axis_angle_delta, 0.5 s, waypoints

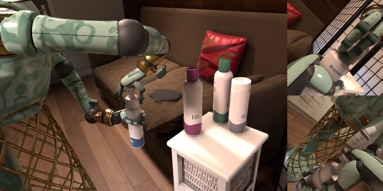R 337 -97 833, -3 6 -100, -85 52 6, 40, tips 13 12 104, 18 64 105, 3 63 105. L 344 -133 773, 15 -99 2, -99 -15 0, 5, tips 12 -26 101, 18 -48 102, 4 -38 102. Camera 125 -667 1162, 36 81 -46, 88 -46 -11

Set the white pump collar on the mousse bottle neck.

right position: 0.1 0.0 -0.2; rotation: -0.02 0.06 -1.00 18.1; gripper: 2.5; thumb: 0.4 2.6 -0.6; index: -0.1 -1.7 -0.4; middle: 0.1 -0.9 -0.2
left position: 0.1 -0.1 0.1; rotation: 0.95 -0.09 0.31 1.0; gripper: 0.0; thumb: 0.2 -2.3 -0.7; index: 0.0 0.8 -0.2; middle: 0.0 0.8 -0.5
